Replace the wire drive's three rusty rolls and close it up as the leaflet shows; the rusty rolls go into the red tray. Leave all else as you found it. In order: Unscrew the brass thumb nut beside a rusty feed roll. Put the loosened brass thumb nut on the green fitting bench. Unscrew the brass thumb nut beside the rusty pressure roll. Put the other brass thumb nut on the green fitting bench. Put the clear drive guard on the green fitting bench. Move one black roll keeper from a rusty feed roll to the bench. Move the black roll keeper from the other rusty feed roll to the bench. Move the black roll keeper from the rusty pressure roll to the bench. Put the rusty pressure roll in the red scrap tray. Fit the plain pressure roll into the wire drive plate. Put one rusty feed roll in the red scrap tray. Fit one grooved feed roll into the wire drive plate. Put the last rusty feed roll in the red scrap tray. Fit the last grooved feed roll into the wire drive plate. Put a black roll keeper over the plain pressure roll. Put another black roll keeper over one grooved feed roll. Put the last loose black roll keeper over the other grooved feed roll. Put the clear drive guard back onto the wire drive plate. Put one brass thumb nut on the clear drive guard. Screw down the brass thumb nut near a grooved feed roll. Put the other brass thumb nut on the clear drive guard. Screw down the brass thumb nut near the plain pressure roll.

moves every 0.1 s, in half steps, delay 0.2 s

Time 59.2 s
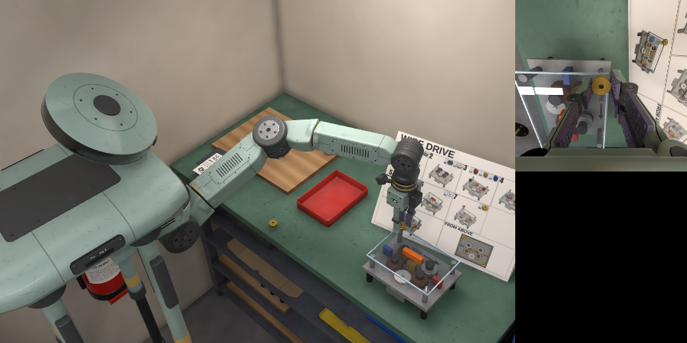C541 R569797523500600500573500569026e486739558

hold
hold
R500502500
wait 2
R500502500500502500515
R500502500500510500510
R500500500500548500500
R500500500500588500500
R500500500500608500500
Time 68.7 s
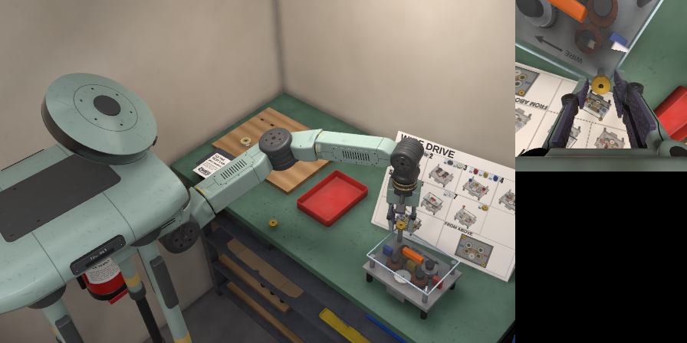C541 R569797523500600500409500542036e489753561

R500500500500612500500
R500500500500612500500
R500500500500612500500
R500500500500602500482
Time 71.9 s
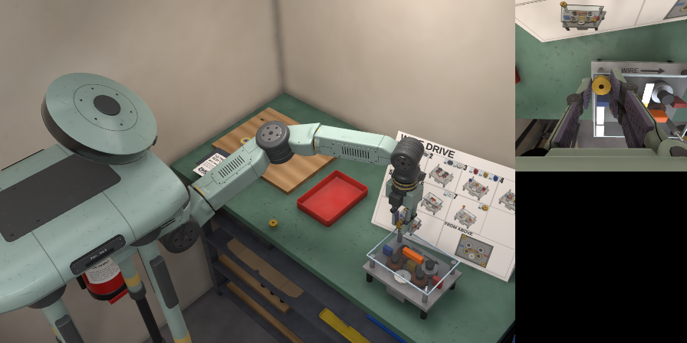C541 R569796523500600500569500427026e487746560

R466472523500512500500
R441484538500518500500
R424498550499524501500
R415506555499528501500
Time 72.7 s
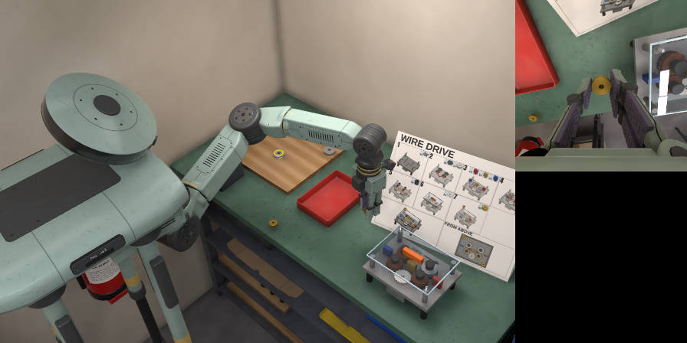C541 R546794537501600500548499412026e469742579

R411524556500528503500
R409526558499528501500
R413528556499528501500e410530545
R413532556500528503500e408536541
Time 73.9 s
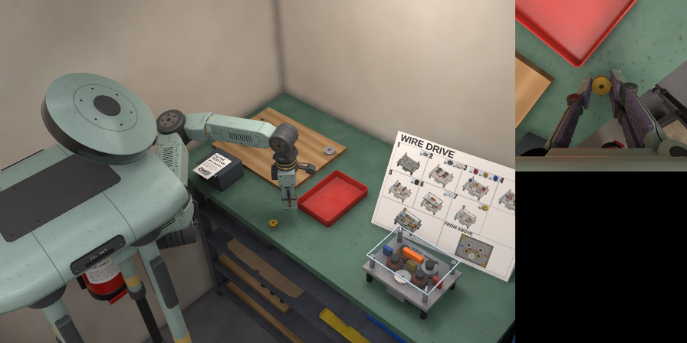C541 R491814572500600499488499401026e409759604

R477544514500512500500
R492532503500506500515
R499518501500502500513
R500508500
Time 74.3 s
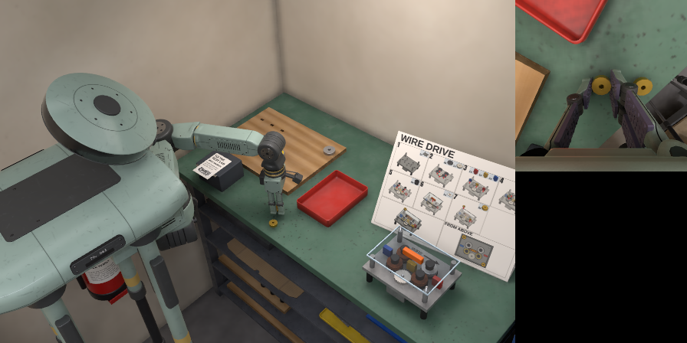C541 R483826577500600500476500403028e396767603

hold
hold
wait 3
R500478500
R504454496500502500495
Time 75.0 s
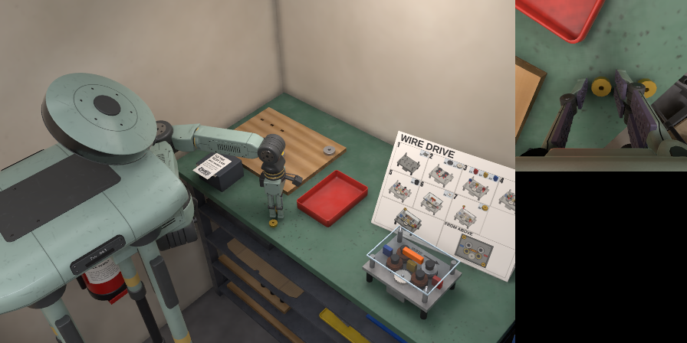C541 R483827577500600500475500403039e396767603

R519436482500506500500
R538428467500512500500
R554434452500514500500
R564444442501514501500
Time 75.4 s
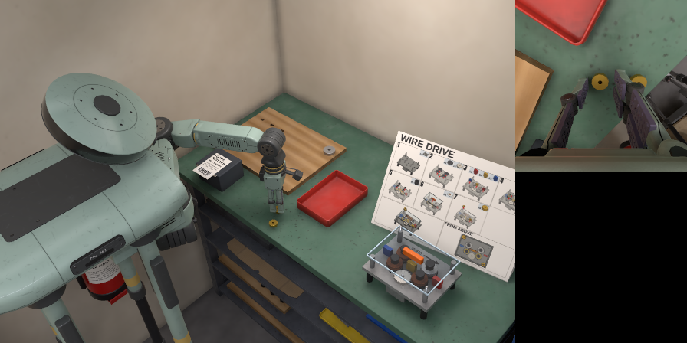C541 R485818576500600500474500404035e399763603

R571450435500514500500e606470494
R573456432500514500500
R575462433500514500500
R575466433500514500500
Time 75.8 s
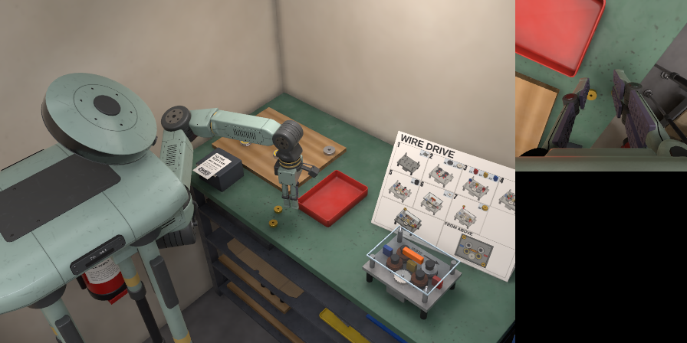C541 R498805564500600500464500407034e417755603

R578470430499514499500
R576472429499514499500
R577474427499514499500
R579476429501514499500
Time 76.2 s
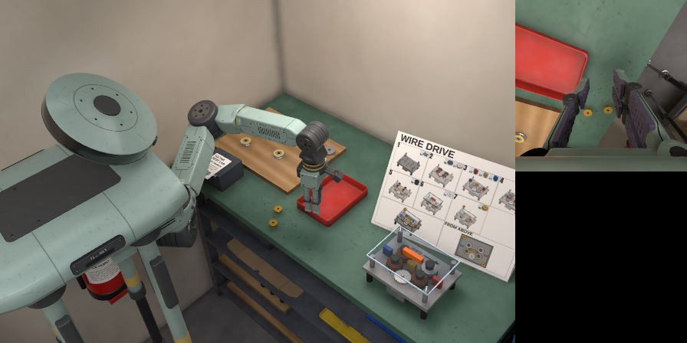C541 R514798550500600500454500411034e439749598

R579478429501514499500
R579478429499514499500
R578482430499514499500
R579484429500514497500
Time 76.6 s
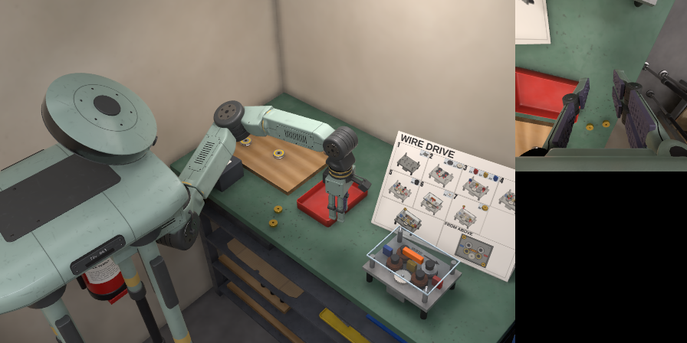C541 R531792534499600500445500416034e460745587

R579486429500512497500
R580488430500512497500
R580490430500514497500
R582494428500516497500
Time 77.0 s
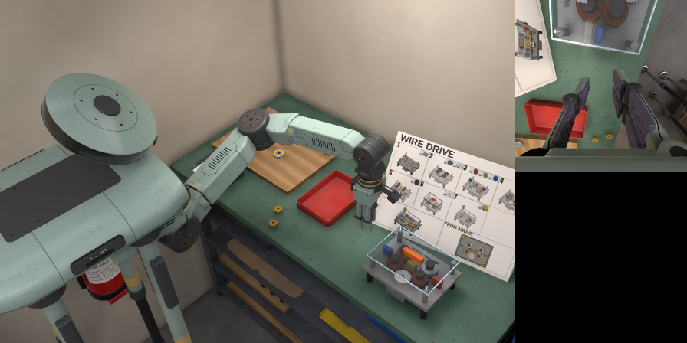C541 R547788519499600500437499422034e477744572

R578500430501514499500
R571508437501512499500
R550518457500508497500
R531524475500506497500
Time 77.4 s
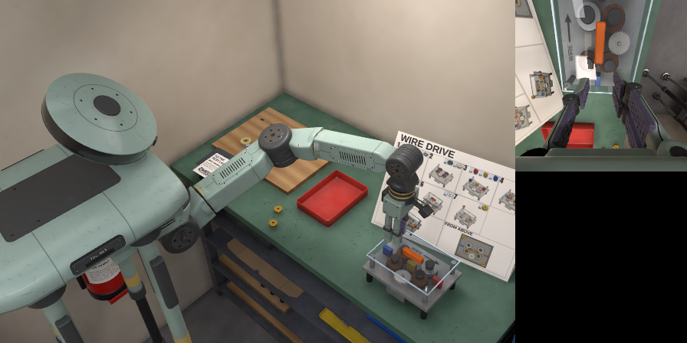C541 R564787503499600500429499429034e491745552

R514518494
hold
hold
R500500500
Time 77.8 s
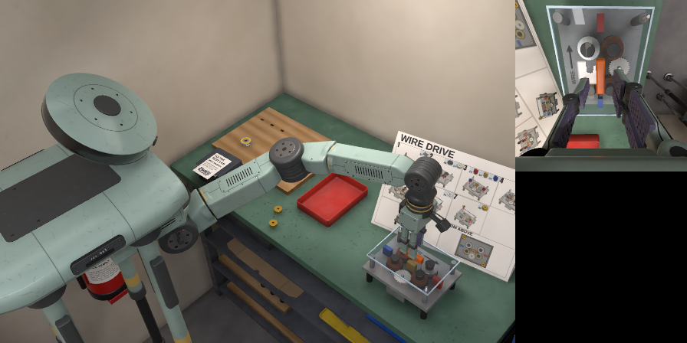C541 R572791497499600500426499433034e496747542

R500502500
R500510500
R500518500
R501524499
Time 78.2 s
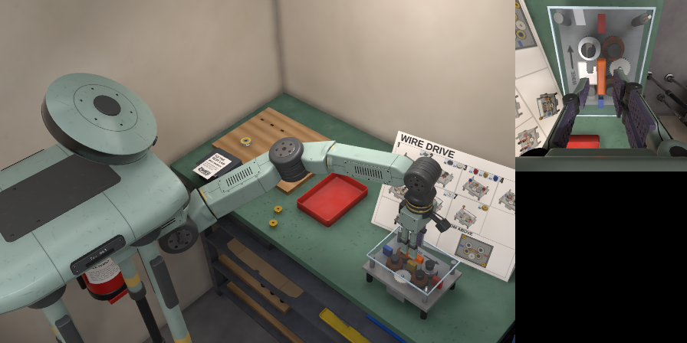C541 R572791497500600500426500432034e496747542

R501526499
R500524500
R499520501
R500514500
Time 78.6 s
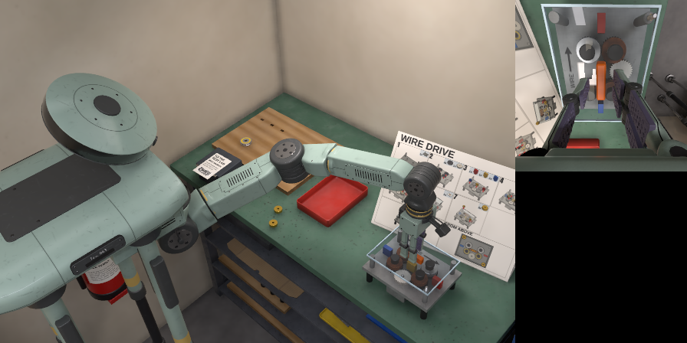C541 R572795497500600500426500432034e496749543

R500508500
hold
hold
R501500501500500500466
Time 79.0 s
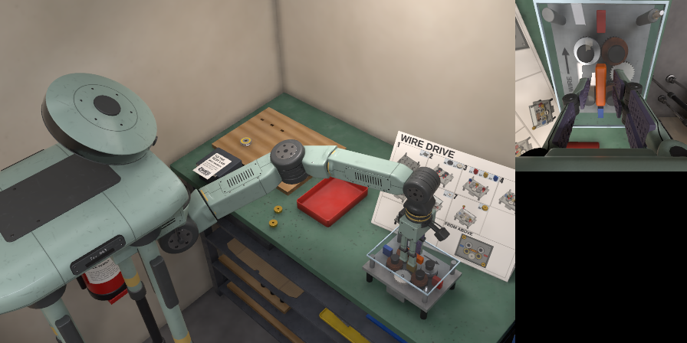C541 R572798496500600500426500433034e496751544

hold
R500500500
hold
R500498500
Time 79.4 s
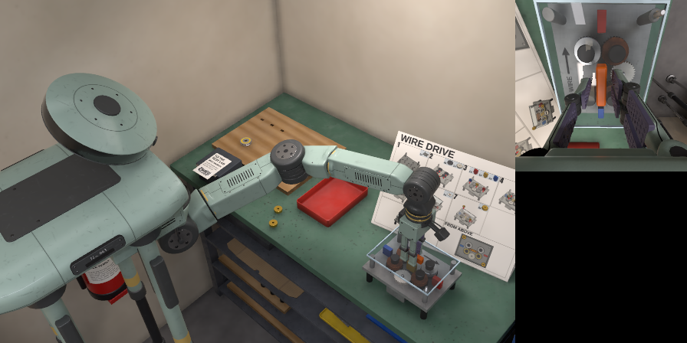C541 R572799497500600500426500432027e496751544

hold
hold
hold
hold
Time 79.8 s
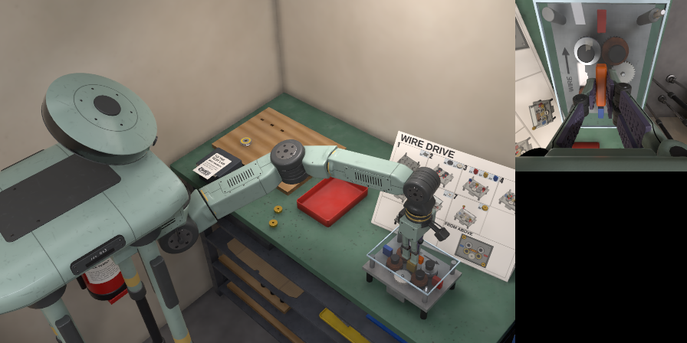C541 R572799497500600500426500433014e496751544

hold
R500482500
R499464501
R493450505500492500500
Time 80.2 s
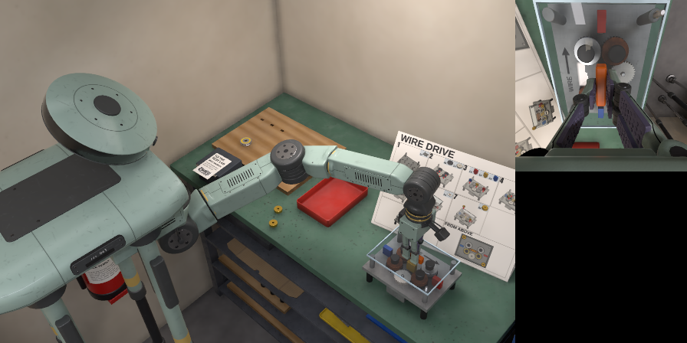C541 R572798497500600500426500433014e496751544

R485444511500480500500
R475438521500472500500
R466434531500466500500
R458436537500464500500
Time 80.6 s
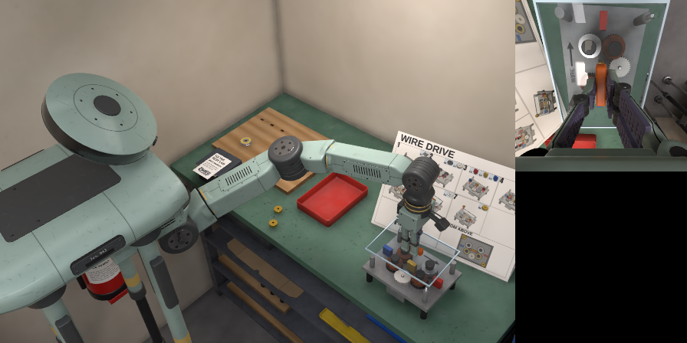C541 R570789498500600500431500428014e495746544

R454440542500462500500
R451446545499462501500
R447456546500464503500
R441468552500464503500
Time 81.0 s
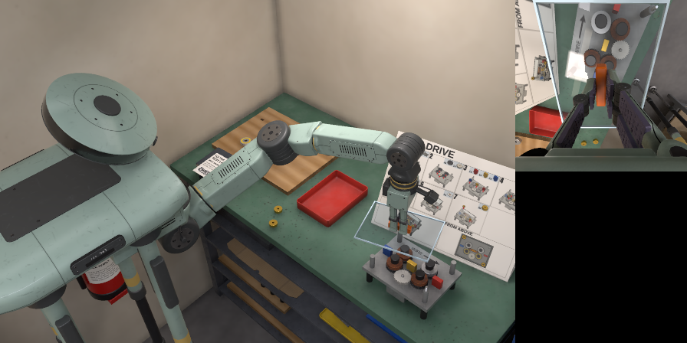C541 R562776505501600500452501412014e488738553

R439482555500464500500e450488563
R439506555499462501500e446498568
R444528552500464503500
R454550542500464503500
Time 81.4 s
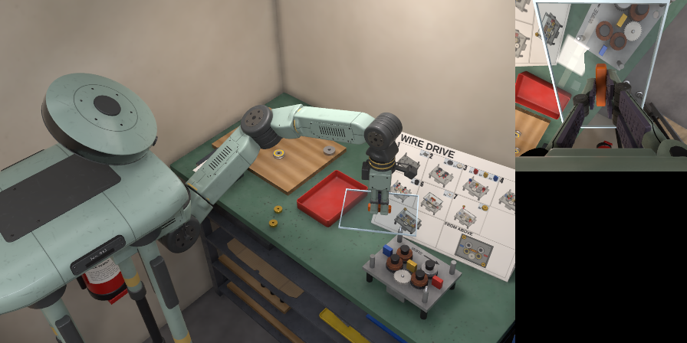C541 R550769516501600500478500403014e478733565

R462564533499464501500
R470574527500462500500
R477576522500462500500
R482582516499464501500
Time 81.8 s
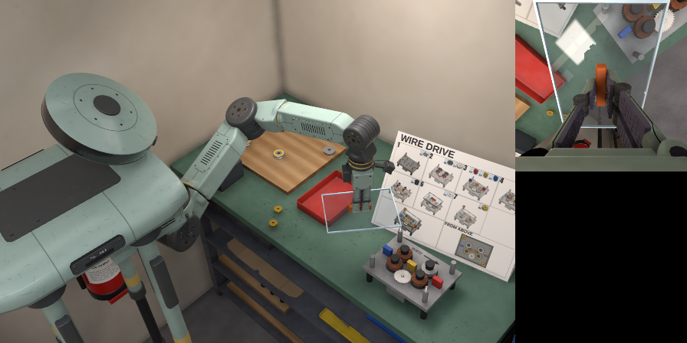C541 R540779525500600500505500400014e467735577

R486580512499464501500
R489582509500464500500
R490584508500464500500
R495584506500464500500
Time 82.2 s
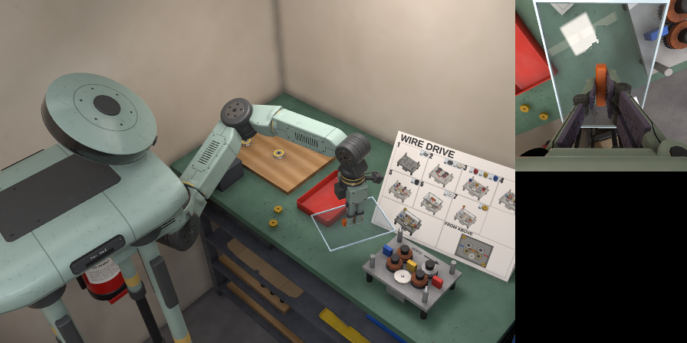C541 R536796529500600500532500405014e463740583

R497580503500464500500
R497570500500468500500
R499558501500474500500
R499544501500484500500
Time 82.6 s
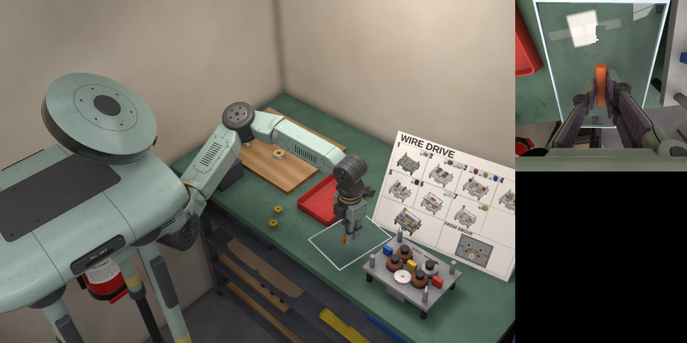C541 R534814530500600500556500417014e463745585

R500534500500492500520
R499518499
R500506500
hold
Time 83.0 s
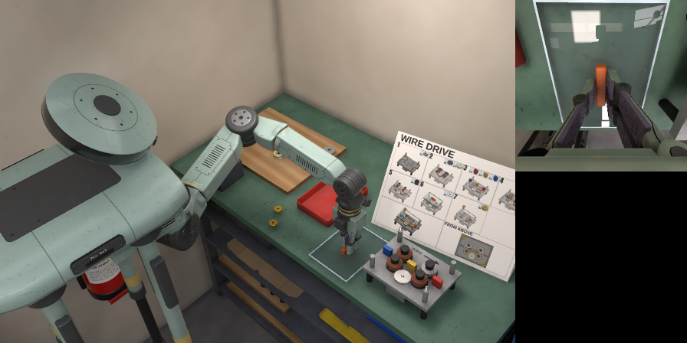C541 R534825530500600500567500426016e464749586

hold
hold
R500480500
R501460499
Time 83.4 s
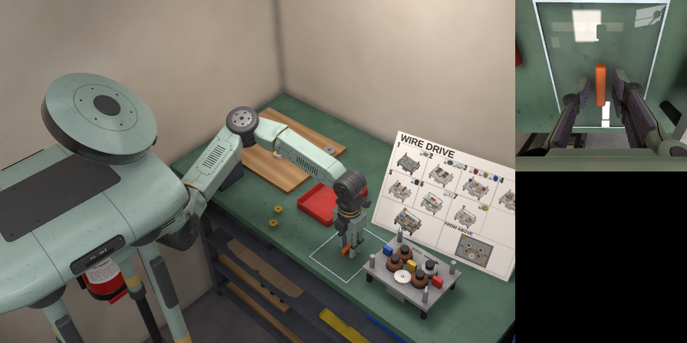C541 R534826530500600500567500426034e464749586

R507440493501504499500
R515428481500508500500e509476484
R530422465500510500500e527478470
R542426454500510500500e545492460
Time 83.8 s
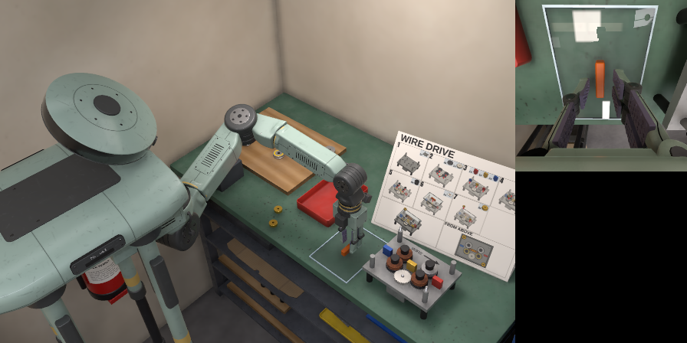C541 R535818530500600500566500425034e464746585

R553432442500512500500e559506451
R557442438500512500500e564508442
R561452434500510500500
R563460428500510500500
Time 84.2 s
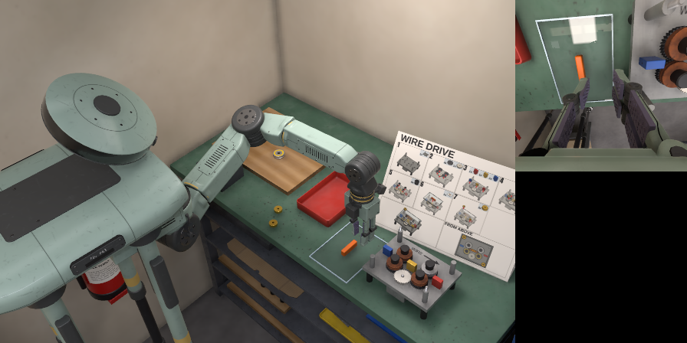C541 R544801519500600500559500420034e476744574

R561478431501510499500
R554498441501510499500
R535518462500508500500
R518530481
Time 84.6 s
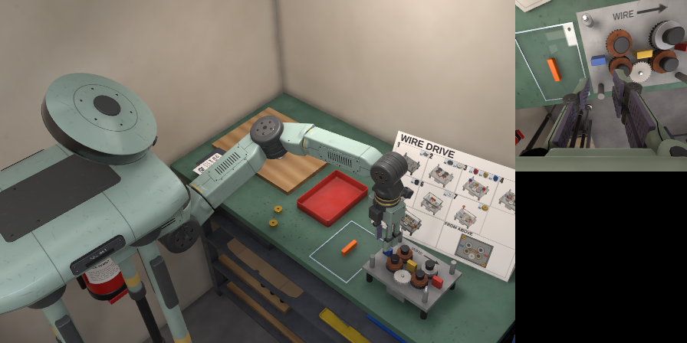C541 R556794506500600500554500416034e485743561

R507524495500502497500
hold
hold
hold
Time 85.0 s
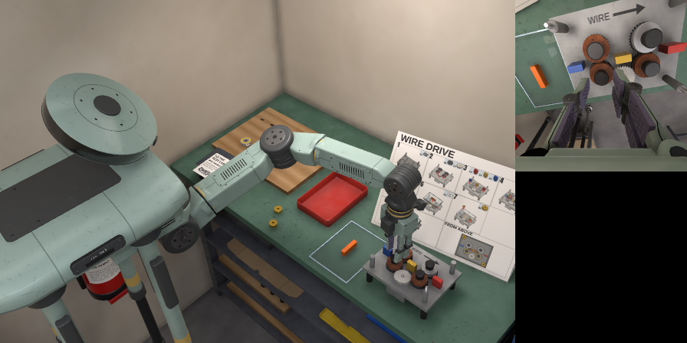C541 R561798500499600500551500414034e490746555

R500512500
R500522500
R500526500
R500522500
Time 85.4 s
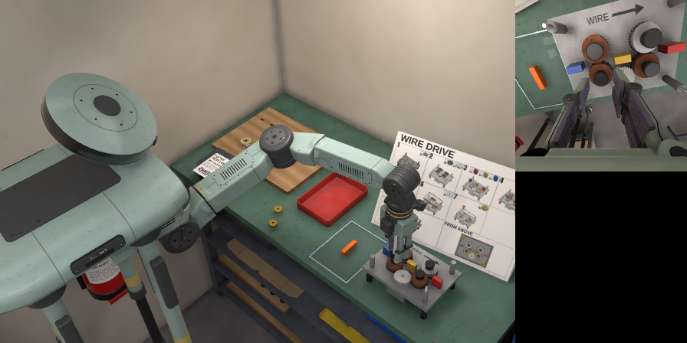C541 R561799500500600500550500414034e490746556

R499516501
R500510500
R500504500
hold
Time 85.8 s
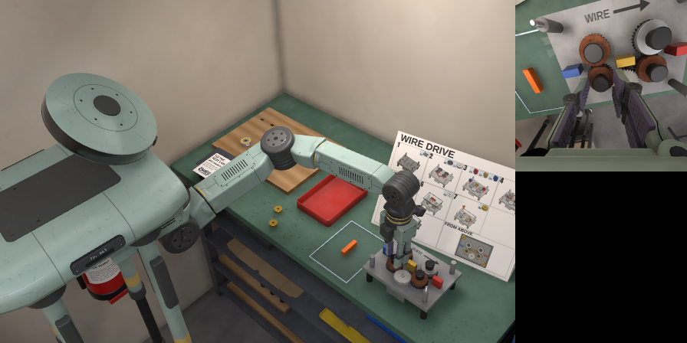C541 R561803500500600500550500414034e490748556

R500500500500500500480
hold
hold
hold
